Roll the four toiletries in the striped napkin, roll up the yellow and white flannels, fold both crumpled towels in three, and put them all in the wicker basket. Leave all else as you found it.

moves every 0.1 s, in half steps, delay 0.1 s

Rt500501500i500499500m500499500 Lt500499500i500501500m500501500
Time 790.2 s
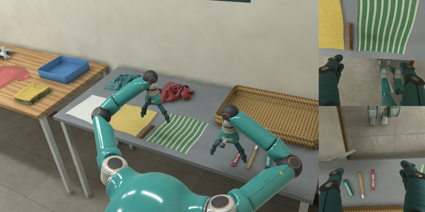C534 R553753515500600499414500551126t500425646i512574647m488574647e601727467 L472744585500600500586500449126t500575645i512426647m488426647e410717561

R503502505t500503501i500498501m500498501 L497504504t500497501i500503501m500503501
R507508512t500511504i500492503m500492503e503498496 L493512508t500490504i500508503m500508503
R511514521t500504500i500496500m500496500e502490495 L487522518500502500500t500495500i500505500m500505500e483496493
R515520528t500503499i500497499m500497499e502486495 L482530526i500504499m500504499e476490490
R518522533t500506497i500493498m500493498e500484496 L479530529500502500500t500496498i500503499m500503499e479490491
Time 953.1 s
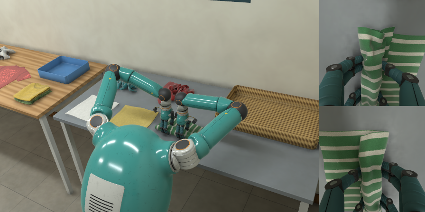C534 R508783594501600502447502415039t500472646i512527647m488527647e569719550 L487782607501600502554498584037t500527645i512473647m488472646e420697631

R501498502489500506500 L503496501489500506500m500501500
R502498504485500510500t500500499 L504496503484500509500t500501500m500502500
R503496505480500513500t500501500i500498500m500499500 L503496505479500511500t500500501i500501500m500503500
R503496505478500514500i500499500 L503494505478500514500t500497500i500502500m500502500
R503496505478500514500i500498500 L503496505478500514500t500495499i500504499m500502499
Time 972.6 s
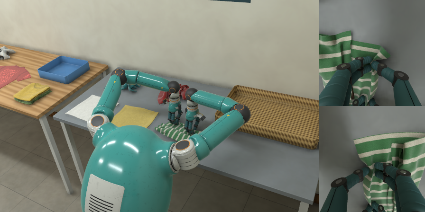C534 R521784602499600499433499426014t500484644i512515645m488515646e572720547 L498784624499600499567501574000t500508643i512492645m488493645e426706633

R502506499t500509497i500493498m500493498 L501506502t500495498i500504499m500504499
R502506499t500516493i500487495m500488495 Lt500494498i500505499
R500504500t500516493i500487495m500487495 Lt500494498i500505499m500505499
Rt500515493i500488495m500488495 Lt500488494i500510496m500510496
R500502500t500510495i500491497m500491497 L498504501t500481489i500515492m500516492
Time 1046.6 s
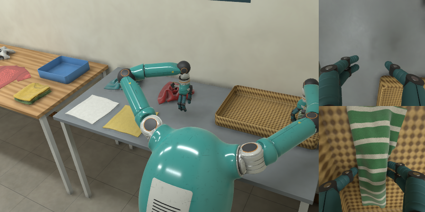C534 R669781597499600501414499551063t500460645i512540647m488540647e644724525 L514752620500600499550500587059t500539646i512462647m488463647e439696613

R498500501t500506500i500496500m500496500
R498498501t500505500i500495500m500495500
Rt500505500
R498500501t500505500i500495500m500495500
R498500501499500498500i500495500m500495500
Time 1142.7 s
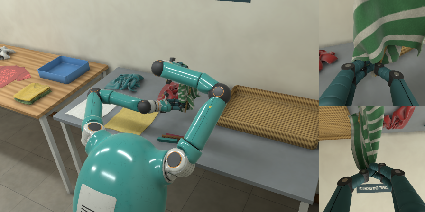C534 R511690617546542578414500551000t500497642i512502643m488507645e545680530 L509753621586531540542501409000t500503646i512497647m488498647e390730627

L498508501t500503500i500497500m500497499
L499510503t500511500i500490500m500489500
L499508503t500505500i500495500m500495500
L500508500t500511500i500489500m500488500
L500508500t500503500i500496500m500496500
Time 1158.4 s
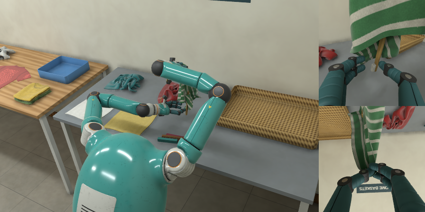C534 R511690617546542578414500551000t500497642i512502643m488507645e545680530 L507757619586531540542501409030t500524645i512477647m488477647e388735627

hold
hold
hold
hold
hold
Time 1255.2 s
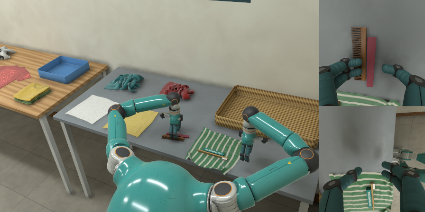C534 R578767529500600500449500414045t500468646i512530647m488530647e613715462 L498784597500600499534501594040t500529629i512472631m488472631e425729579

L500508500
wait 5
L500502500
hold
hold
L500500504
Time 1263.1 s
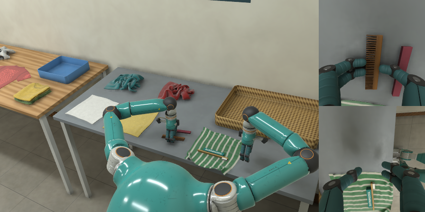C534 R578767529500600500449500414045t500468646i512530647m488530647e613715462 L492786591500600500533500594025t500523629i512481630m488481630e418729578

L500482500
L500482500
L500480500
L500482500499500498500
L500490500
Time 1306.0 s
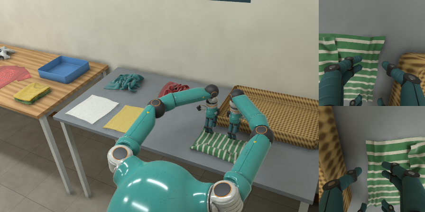C534 R574777578500600499450500414045t500468645i512530646m488530647e584720504 L547776594500600500550500586045t500532646i512470646m488470647e476719569

hold
hold
hold
R502506504 L503504505
R505512509 L507510512t500499500
R508520514t500504500i500497500m500497500 L513520520t500496499i500503499m500503499
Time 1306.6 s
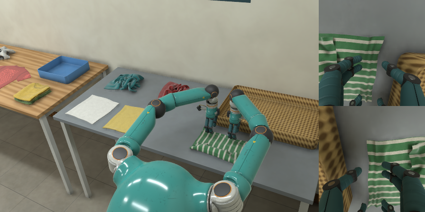C534 R574777579500600500450500414045t500468645i512530646m488530647e584721505 L547777594500600500550500586045t500532646i512470646m488470647e477720568

R509524516t500502500i500499500m500499500 L514524522501500502500t500499500i500501500m500501500
R507522512502500499500t500505499i500496499m500496499 L511522517t500496499i500503500m500504500
R504516507t500499500i500500501m500499500 L506516511t500501501i500500501m500500501
R501512502t500499500m500501500 L501512506500500500500
R500508500i500501501m500501501 L501508502m500499500
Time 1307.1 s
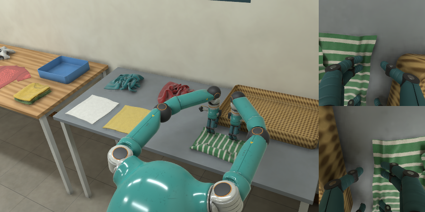C534 R576782582500600500450500414040t500471645i512528646m488528646e582724506 L549782598500600500550500586040t500529645i512471647m488472647e483724565

R500504500m500501500 L500506500t500502500
hold
hold
hold
hold
R500502500
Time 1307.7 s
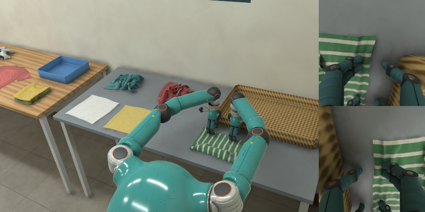C534 R576783582500600500450501414042t500470645i512529647m488529646e582724506 L549783598500600500550500586043t500531646i512471647m488471647e482724565

R500504500 L500504500
R500506500 L500506500
L500506500
R501506502 L501506502t500500499
Lt500499499
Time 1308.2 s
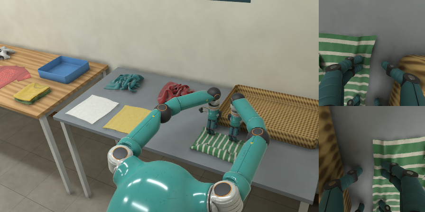C534 R575784582500600500450500414042t500470645i512529647m488529646e582725507 L549783598500600500550500586042t500531645i512471647m488472646e483724565

hold
L501506502m500499500
hold
Lt500500501
Rt500502500i500498500m500498500 Lt500499501i500502500m500501501
Rt500504500i500497500m500497500 Lt500497500i500503500m500503500
Rt500501500i500498500m500499500 Lt500490497i500509498m500508498
Rt500505499i500495499m500496499 Lt500485495i500513497m500513497
Rt500502500i500498500m500498500 Lt500499501i500502501m500501501
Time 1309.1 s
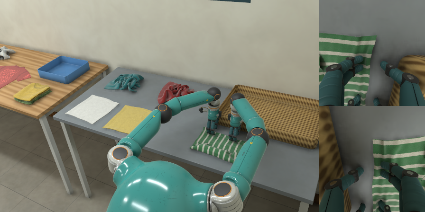C534 R575784582500600500450500414038t500472645i512528646m488527646e582725507 L549783598500600500550500586031t500524644i512476646m488476646e483725565

Rt500503500i500498500m500498500 Lt500502502i500499501m500499501
R502504499t500500501i500500501m500500501 Lt500507503i500495502m500494502
Rt500504499i500497500m500497500 L500506500i500495502
Rt500501501i500500501m500499501 Lt500500501i500498501m500498501
R501506502t500503499i500499500m500498500 Lt500497499i500501500m500501500
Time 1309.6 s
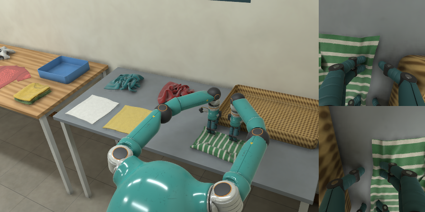C534 R575784581500600500450500414031t500476645i512525646m488524646e582725506 L550783599500600500550500586030t500524645i512478646m488477646e483724565

Rt500510497i500493498m500492498 L500506500t500491498i500505499m500505499
Rt500501500i500500501m500499500 Lt500487496i500509498m500509498
Rt500506499i500496500m500495499 Lt500488496m500509498
Rt500497502i500502501m500501501 Lt500503502i500498502m500498502
Rt500501500i500499500m500499500 Lm500496502
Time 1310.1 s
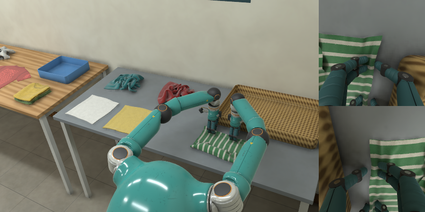C534 R575784582500600500450500414021t500482644i512521645m488520645e582725507 L549784598500600500550500586009t500512642i512486644m488485644e483725565

Rt500509497i500493498m500493498 Li500494503m500494503
Rt500501501i500498501m500497501 L500506500t500501501i500497502m500498502
Ri500498501 Lt500498500i500500501m500500501
Ri500500502 L500506500t500493498i500504499m500504499
Rt500501500i500501501 Lt500500501i500499501m500500501
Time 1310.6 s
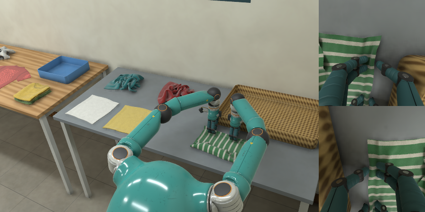C534 R575784582500600500450500414015t500484645i512517645m488516646e582725507 L549783598500600500550500586017t500517645i512484646m488483646e483724565

Rt500501501i500500501m500499501 Lt500499501i500501501m500501501
Rt500501500m500500501 Lt500498499i500502500m500501500
Rt500507498i500495499m500495499 Lt500489496i500508498m500508498
Rt500514494i500490497m500489496 Lt500486494i500511496m500511496
Rt500514494i500489497m500489496 L501504502m500509497
Rt500514493i500488496m500488495 Lt500489495i500510496m500510496
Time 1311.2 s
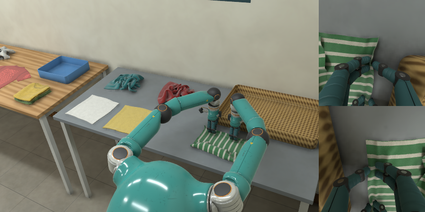C534 R575785582500600500450500414000t500493642i512511644m488509644e582725507 L549784598500600500550500586000t500505641i512492644m488492644e483725565

Rt500510496i500491497m500491497 L500502500t500493497i500506498m500506498
R500502500t500506498i500495498m500493498 Lt500496499i500504499m500503499
Rt500502500i500498500m500495499 L500504500t500498500i500503500m500501500
R502504499t500500501i500501501m500497499 Lt500500501i500501501m500500501
R502506499t500497502i500503502m500499500 L500506500t500502501i500500501m500499501
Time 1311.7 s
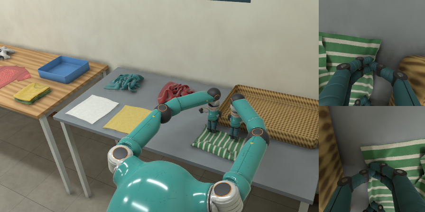C534 R575785582500600500450501414000t500499640i512505643m488507644e582725506 L550784598500600500550500586000t500504641i512494644m488493644e483725565

Rt500496503i500503502m500501501 Lt500503502i500499501m500498501
Rm500501501
R501506502t500500501i500500501m500498500 Lt500498500i500502500m500501500
Rt500503499i500498500m500497500 L501506502t500492497i500505499m500505499
Rt500510495i500493497m500491497 Lt500485492i500511495m500511495
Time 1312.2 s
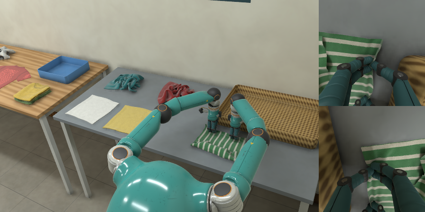C534 R576785582500600501450501414000t500497643i512506644m488506644e582725506 L549784598500600500550500586000t500506643i512494644m488493644e483725565

Rt500517490i500487494m500485493 Lt500482490i500514494m500514494
R501504502t500517490 Lt500482490
Ri500489495m500485493 L500504500t500483490i500514494m500513494
R500506500 Lm500513494
Li500515493
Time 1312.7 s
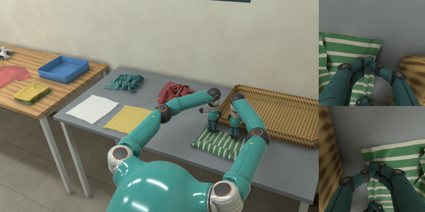C534 R575785582500600501450501414000t500501641i512503643m488503644e582725506 L549784598500600500550500586000t500503642i512495644m488495644e483725565

Rt500515491
Ri500489494m500486493 Lt500483489
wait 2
R502502499 L500502500
R499498498500500500500 L500498500502500499500
R498492496502500499500i500488494m500486493 L499490498
R498486496504500498500 L498484496504500498500
R498482496504500498500t500514491 L498482496504500495500m500513494
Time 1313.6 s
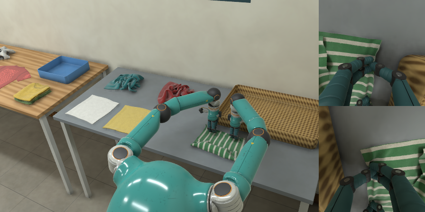C534 R575783581501600501450502414000t500502641i512503643m488500643e584724505 L549783598500600501550499586000t500503642i512495644m488496644e481723566

R498482496504500498500 L498484496
R498486496 L498486496502500499500
R499492498502500499500 L501490497502500499500
R500496500
L500498500
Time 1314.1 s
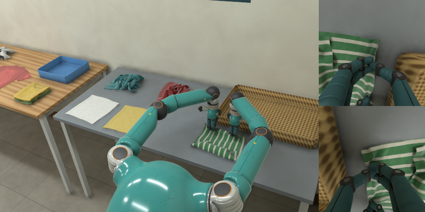C534 R575780581502600504450505414000t500502641i512502643m488500643e585722504 L549779597502600504550495586000t500503642i512495644m488496644e478721568

hold
hold
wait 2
R497494495502500499500 L497494495502500499500
R494486489504500498500 L494486489504500498500
R491474484505500497500 L491476484505500497500
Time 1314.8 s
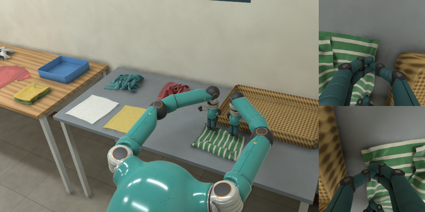C534 R575779580503600505450506414000t500502641i512502643m488500643e587721503 L549778597503600505550494586000t500503642i512495644m488496644e476719569

R490468481505500497500 L490470481505500497500
R487466480505500497500 L487468480505500497500
R489468479505500497500 L487468480505500497500
R488470477505500497500 L488470477505500497500
R485470476507500496500 L486470474507500496500
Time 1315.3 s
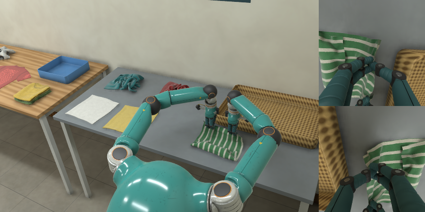C534 R572771575506599510450512414000t500502641i512502643m488500643e592716497 L546770592506599510550488586000t500503642i512495644m488496644e468713571

R482472471507500496500 L484472470507500496500
R482476467507500496500e518478474 L483474468507500496500
R481478465507500496500e515474474 L482476467507500496500
R481478465507500496500 L481478465507500496500
R478480464507500496500 L478480464507500496500
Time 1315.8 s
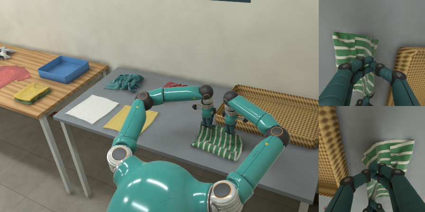C534 R567764567510598518451520415000t500502641i512502643m488500643e597710489 L541763583510598518549480585000t500503642i512495644m488496644e460708572

R478482464506500494500 L480482463506500494500
R477488462508500493500 L479488461509500495500
R479492461509500495500 L477492462511500494500
R478498460511500494500 L476496461511500494500
R476502461511500494500 L476500461511500494500e480482497
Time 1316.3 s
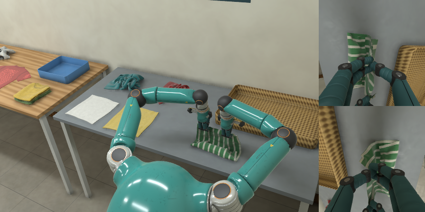C534 R561760557515596526452530418000t500502641i512502643m488500643e601707483 L535759574515595526548470582000t500503642i512495644m488496644e452703573

R476504461511500494500 L478504460511500494500
R479506461511500494500 L479508461511500494500t500483490
R481510465510500493500 L481512465511500494500
R482514467508500493500 L481512469509500495500
R484516470509500495500 L482514471509500495500
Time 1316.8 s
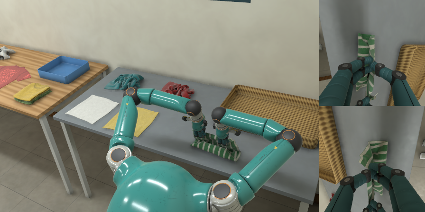C534 R555761547521591536454541421000t500503641i512502643m488500643e602706479 L530761564521591536546459579000t500503642i512495644m488496644e449701572

R487516475509500495500e500494496 L486516474509500495500t500482489m500513493
R488518477509500495500 L487518475509500495500
R486518478509500495500 L488518477509500495500
R488522477506502494500 L488520477509500495500
R489522479506502494500 L489520479509500495500
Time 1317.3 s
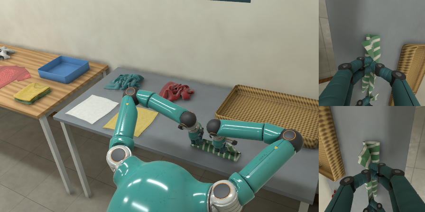C534 R551766541525587543456550425000t500503641i512501643m488500643e602706479 L526765557525587543544450575000t500503642i512495644m488496644e450701572

R489518483507500496500 L490520482
R491516487 L493516488504500498500
R494514489502500499500i500489495 L494514489e506500499
R495514491502500499500 L494514489504500498500e506498499
R495514491504500498500 L494514489
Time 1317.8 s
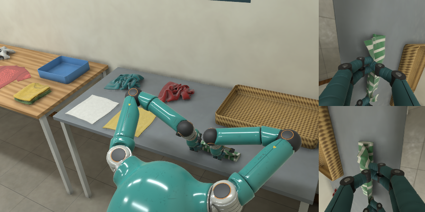C534 R549770537527584547457554428000t500503641i512501643m488500643e602708481 L524770553527584547542446572000t500503642i512495645m488496644e452702572

R495516491504500498500m500488494 L495516491502500499500
R495516491504500498500 L496516493504500498500
R495516491t500514491 L495516491
R496512493502500499500 L496512493502500499500
R497510495 L496508497502500499500
